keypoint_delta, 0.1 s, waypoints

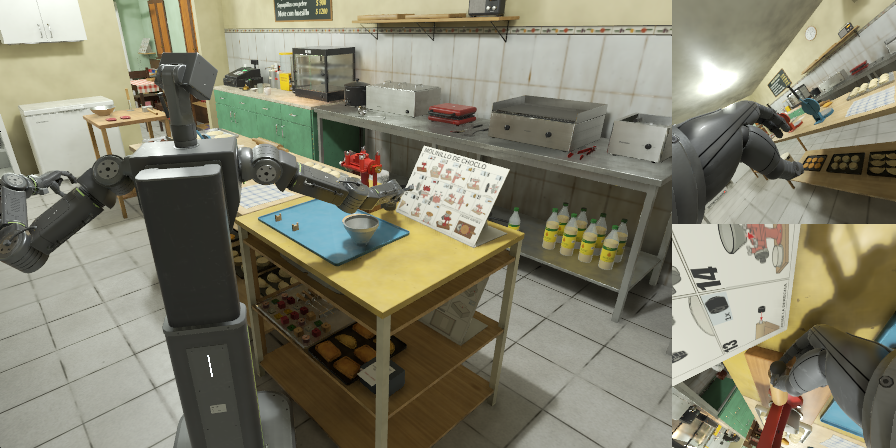R 212 701 1767, 1 -1 100, -1 100 1, 7, tips 12 27 104, 13 55 105, 5 37 55, -8 34 50, -18 33 45. L -940 510 1454, 26 75 61, -10 64 -76, 45, tips 12 -10 105, 20 -68 105, 5 -68 105, -9 -34 56, -18 -32 50. Base. Camera 765, -1 42 91, 100 3 0

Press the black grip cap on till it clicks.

R502501500500505500500491500t502511497i502488497m500501497r500501497l500502498 L500500499501503498501497505t500500500i500500500r500500499l500500500 B500500500
